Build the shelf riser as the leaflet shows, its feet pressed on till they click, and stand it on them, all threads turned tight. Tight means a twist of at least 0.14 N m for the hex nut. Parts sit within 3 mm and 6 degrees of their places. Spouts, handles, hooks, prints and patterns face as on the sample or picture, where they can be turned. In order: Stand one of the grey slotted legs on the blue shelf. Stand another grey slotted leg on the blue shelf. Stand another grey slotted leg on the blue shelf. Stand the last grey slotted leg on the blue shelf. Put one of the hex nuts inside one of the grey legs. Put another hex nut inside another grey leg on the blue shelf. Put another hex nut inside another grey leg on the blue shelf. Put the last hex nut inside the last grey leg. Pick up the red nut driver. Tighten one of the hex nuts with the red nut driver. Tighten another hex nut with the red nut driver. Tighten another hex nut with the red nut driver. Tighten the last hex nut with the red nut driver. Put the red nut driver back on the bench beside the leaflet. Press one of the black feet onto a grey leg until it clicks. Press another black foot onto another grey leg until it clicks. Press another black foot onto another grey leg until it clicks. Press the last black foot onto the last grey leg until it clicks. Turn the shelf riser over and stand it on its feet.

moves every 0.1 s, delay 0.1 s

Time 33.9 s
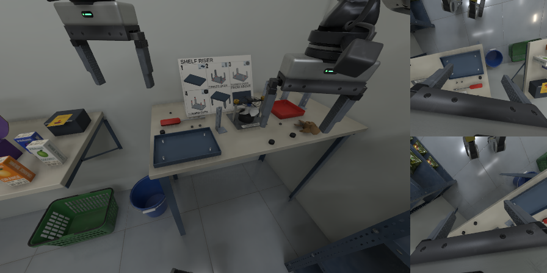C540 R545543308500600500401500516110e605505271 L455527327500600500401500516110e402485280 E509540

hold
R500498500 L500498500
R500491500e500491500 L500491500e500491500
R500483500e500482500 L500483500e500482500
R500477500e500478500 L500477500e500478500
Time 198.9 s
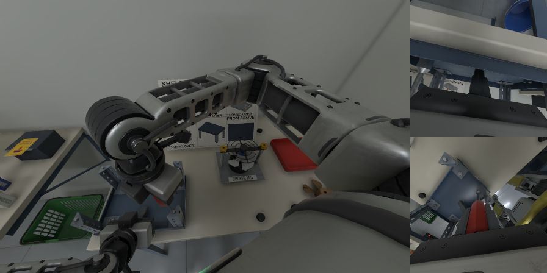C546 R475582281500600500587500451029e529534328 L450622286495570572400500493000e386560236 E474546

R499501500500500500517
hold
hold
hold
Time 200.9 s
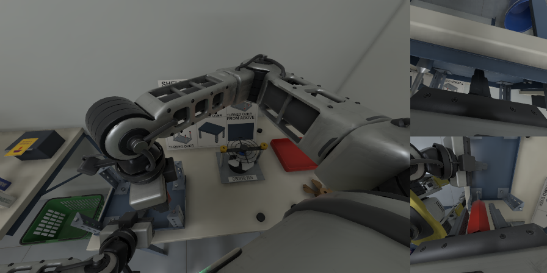C546 R475582281500600500445500584046e529533328 L450622286495570572400500493000e386560236 E474546

R500501500500448500500
R500501500500448500500
R500500500500449500500
R500500501500449500500
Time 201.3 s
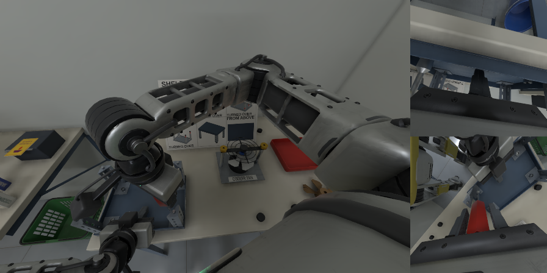C546 R475582281500600500402500520046e529533328 L450622286495570572400500493000e386560236 E474546

R500500501500448500500
R500500500500448500500
R499500500500449500500
R499500500500449500500
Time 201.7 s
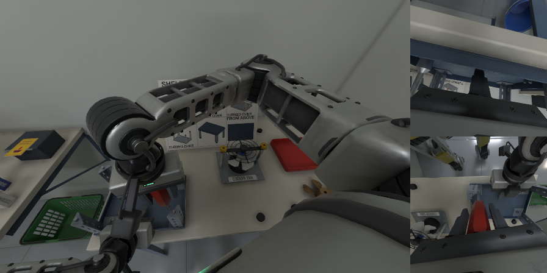C546 R475582281500600500417500445046e529533328 L450622286495570572400500493000e386560236 E474546

R500500500500449500500
R500500500500449500500
R500500501500450500500
R500501501500457500500
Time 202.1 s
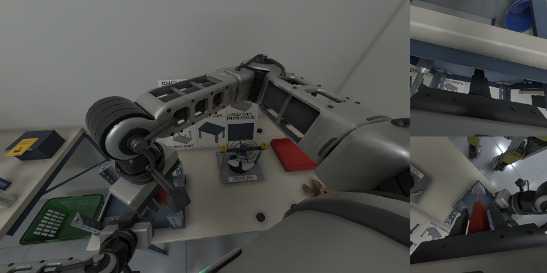C546 R475582281500600500470499405046e529533328 L450622286495570572400500493000e386560236 E474546

R500501500501467500500
R500500500501482500500
R499500500500494500500
hold
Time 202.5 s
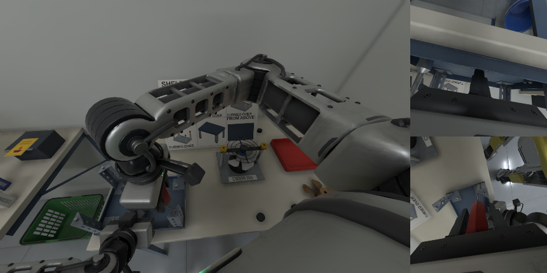C546 R475582281500600500501500400046e529533328 L450622286495570572400500493000e386560236 E474546

hold
R500500500500500500460
R500500500500500500460
R500500501500500500460
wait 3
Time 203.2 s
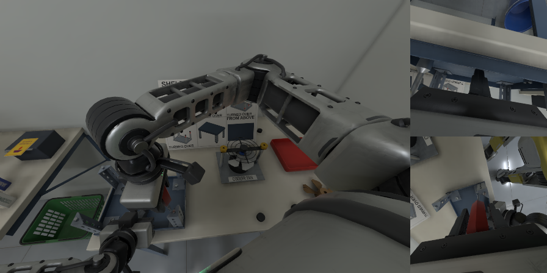C546 R475582281500600500502500400029e529533328 L450622286495570572400500493000e386560236 E474546

R500500500500501500490
R500500500500501500490
R500500500500502500490
R499500500500515499500
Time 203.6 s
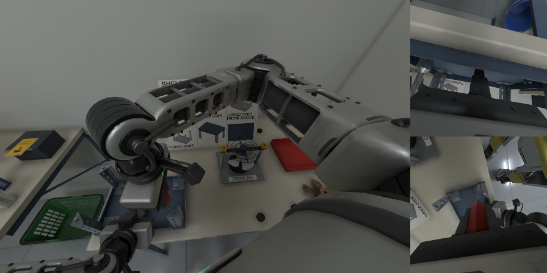C546 R475582281500600500496500400029e529533328 L450622286495570572400500493000e386560236 E474546

R499500500500530499500
R500500500500542500500
R501500501500549500500
R500500501499552500500
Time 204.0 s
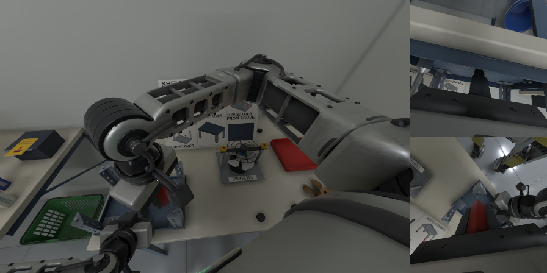C546 R475582281500600500444500417029e529533328 L450622286495570572400500493000e386560236 E474546

R500500500500552500500
R500500500500552500500
R500500500500552500500e500498500
R500500500500552500500
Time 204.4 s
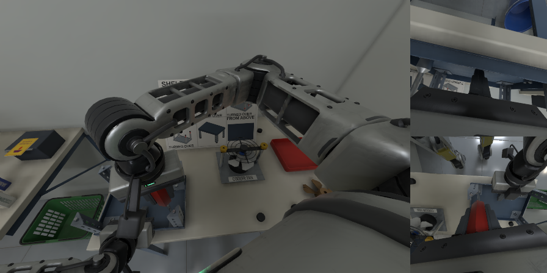C546 R475583281500600500400500493029e529534328 L450622286495570572400500493000e386560236 E474546

R500500500500552500500
R500500500499552500500
R500500500499552500500
R499500500500552500500
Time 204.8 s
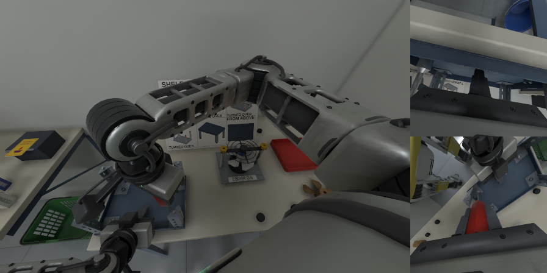C546 R475583281500600500419500558029e529534328 L450622286495570572400500493000e386560236 E474546

R499500500500552500500
R500500500500553500500
R500500501500553500500e500497500
R500500501500552500500
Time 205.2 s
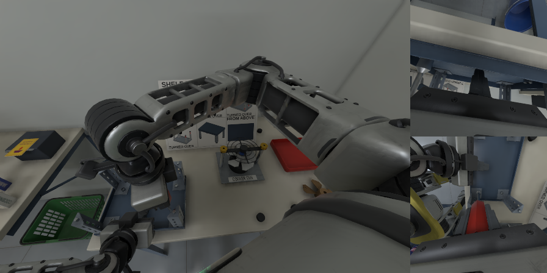C546 R475582281500600500485500599029e528533328 L450622286495570572400500493000e386560236 E474546

R500500500500552500500
R500500500500552500500
R500500500500552500500
R500500500500552500500
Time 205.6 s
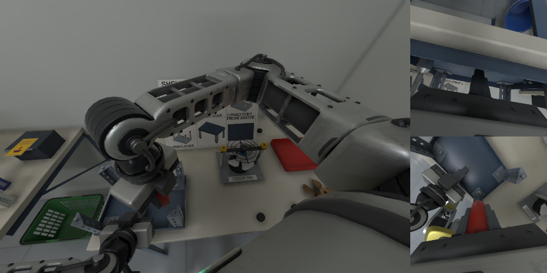C546 R475582281500600500561500580029e529533328 L450622286495570572400500493000e386560236 E474546

R500500500500552500500
R499500500500552500500
R499500501500551500500
R500500501500544500500
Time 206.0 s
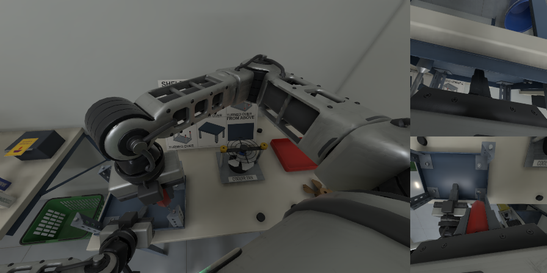C546 R475582281500600500599500513029e529534328 L450622286495570572400500493000e386560236 E474546

R500500501500533500500
R500500500500518500500
R500500500500506500500
hold
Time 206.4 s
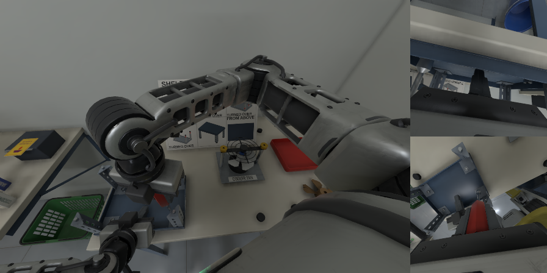C546 R475582281500600500598500481029e529534328 L450622286495570572400500493000e386560236 E474546

hold
R499500500500500500517
hold
hold
hold
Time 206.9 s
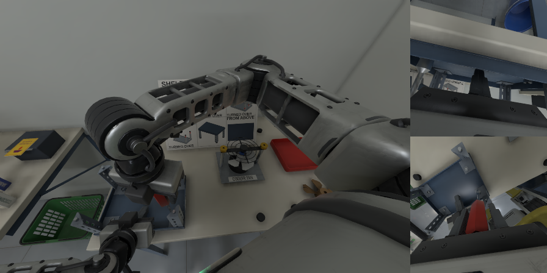C546 R474582281500600500598500481046e529534328 L450622286495570572400500493000e386560236 E474546

R500500501500492500500
R500500501500477500500
R500500500500463500500
R500500500500454500500
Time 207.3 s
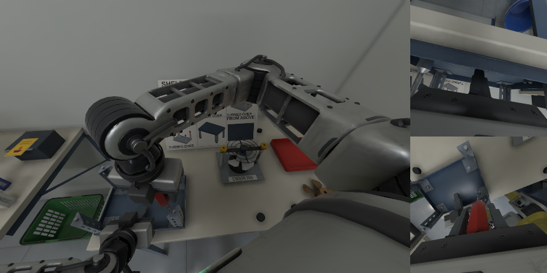C546 R475582281500600500599500514046e529534328 L450622286495570572400500493000e386560236 E474546

R500500500500450500500
R500501500500449500500
R500501500500449500500
R500500500500448500500
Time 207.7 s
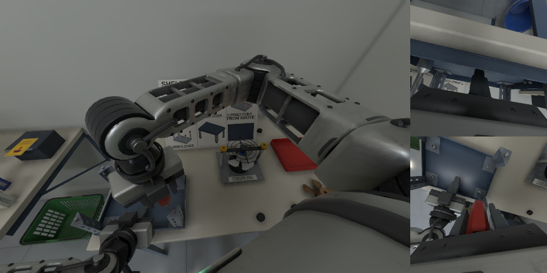C546 R475582281500600500562500579046e529534328 L450622286495570572400500493000e386560236 E474546

R500500501500448500500
R499500501500449500500
R499500500500453500500
R500500500500461500500
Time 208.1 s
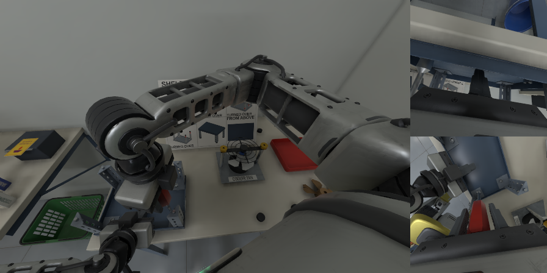C546 R475582281500600500498500600046e529534328 L450622286495570572400500493000e386560236 E474546

R500500500500474500500
R500500501500489500500
hold
hold
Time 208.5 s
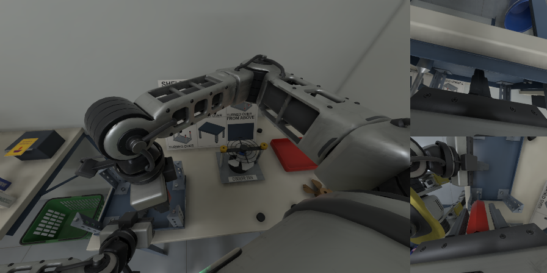C546 R475582281500600500467500594046e529534328 L450622286495570572400500493000e386560236 E474546

R500500500500500500460
R500500500500500500460
R500501500500500500471
hold
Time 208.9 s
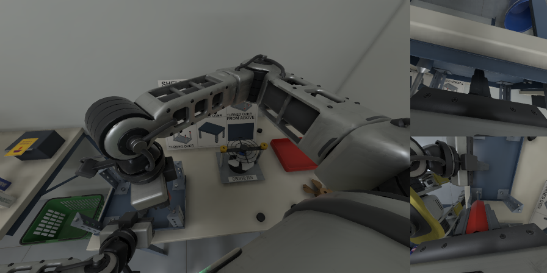C546 R475582281500600500467500594029e529534328 L450622286495570572400500493000e386560236 E474546

R499501500500502500500
R499501500500511500500
R500501500500520500500
R500501501500524500500
R500501501500524500500
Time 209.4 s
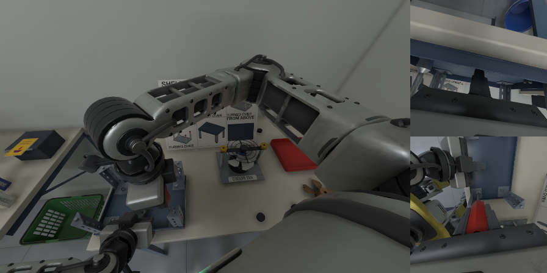C546 R475582281500600500487500599029e529534328 L450622286495570572400500493000e386560236 E474546

R500501500500515500500
R500500500500505500500
hold
hold
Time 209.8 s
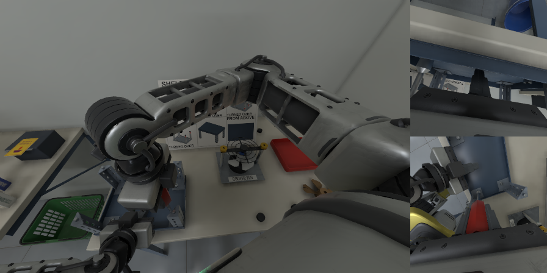C546 R475582281500600500505500600029e529534328 L450621286495570572400500493000e386560236 E474546

R499501500500510500500
R499501500500521500500
R500501500500525500500
R500501501500523500500
